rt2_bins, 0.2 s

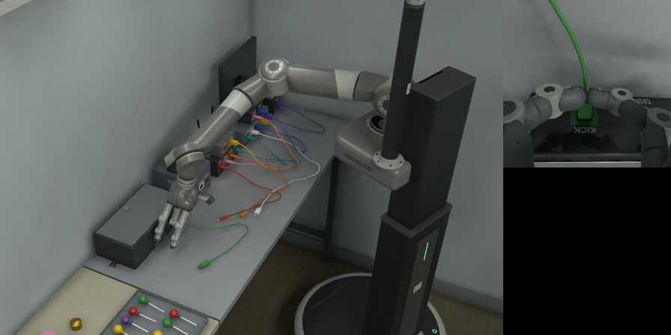R 428 573 47, 10 10 -99, -41 91 5, 0, tips 0 -14 158, 30 108 169, 0 9 160, -30 108 169. Base. Camera -970 1522 1523, 60 -54 -60, -66 -75 1

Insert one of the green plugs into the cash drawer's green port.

0 129 128 128 128 128 128 254 128 128 128 128 128 128 128 128 128 128 128 128 128 128 128
